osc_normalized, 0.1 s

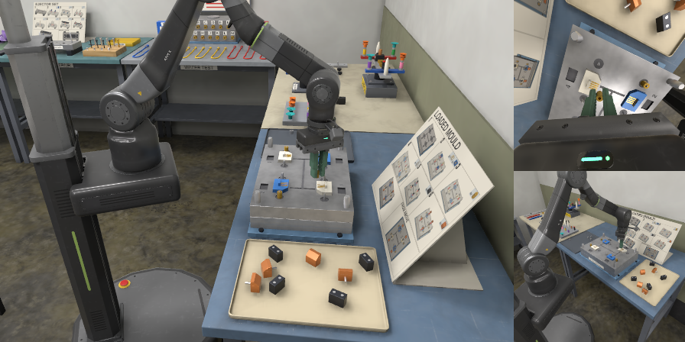R 514 -323 141, -1 1 -100, -100 -9 1, 11. Base. Camera 104 -1207 687, 23 84 -49, 96 -28 -2

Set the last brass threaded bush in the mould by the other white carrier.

[0.002, -0.101, -0.023, -0.014, 0.000, -0.066, 0.99, 0.000, 0.000, 0.000]
